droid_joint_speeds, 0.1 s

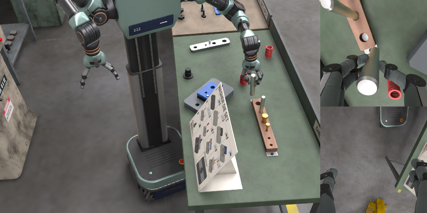R joints -7 146 123 -41 56 111, 398 -331 1360, 0 0 -100, 0 100 0, 126, tips 0 -75 146, 12 74 147, -12 74 147. L joints -11 52 115 43 -90 66, 397 431 1063, 11 10 -99, -67 -73 -15, 15, tips 0 16 144, 12 -16 146, -12 -16 146. Torso joints 940. Base. Camera 1628 -456 2358, -68 21 -70, 36 93 -7

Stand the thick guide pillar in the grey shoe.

[-0.05, 0.04, -0.04, 0.04, -0.02, -0.04, 0.00, 0.000, 0.000, 0.000, 0.000, 0.000, 0.000, 0.000, 0.000, 0.000, -1.00, 0.56, 0.76, -0.02, 0.64, 0.58, 1.00, 0.000, 0.000, 0.000, 0.000, 0.000, 0.000, 0.000, 0.000, 0.000, 0.000, 0.000, 0.000, 0.00]
